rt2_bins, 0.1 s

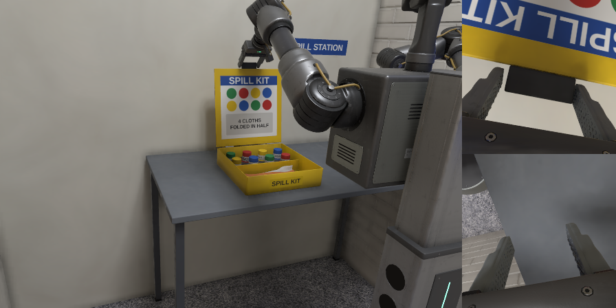R 433 -249 992, 0 0 -100, 100 4 0, 60. L 786 165 1221, 70 3 -71, -4 100 0, 77. Base. Camera -639 727 1340, 89 -31 -33, -31 -95 4

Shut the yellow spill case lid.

0 128 128 128 128 128 128 117 128 128 128 128 128 128 82 128 128 128
